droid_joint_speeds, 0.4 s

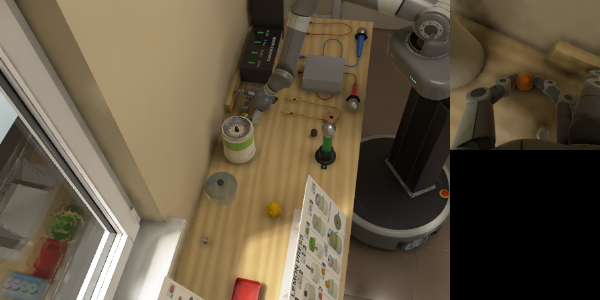R joints 50 76 20 97 4 -29 63, 637 -300 27, 59 -16 -79, -22 -97 3, 34, tips 0 -29 177, 30 122 159, 0 28 179, -30 125 157. Torso joints 928. Base. Camera 998 915 1595, -11 -56 -82, -93 34 -11

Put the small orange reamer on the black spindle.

[0.00, 0.00, 0.00, 0.00, 0.00, 0.00, 0.00, 0.89, 0.000, 0.046, -0.025, 0.000, -0.026, 0.021, 0.000, -0.079, -0.045, 0.000, -0.016, 0.016, 0.000, 0.000, 0.000, 0.000]
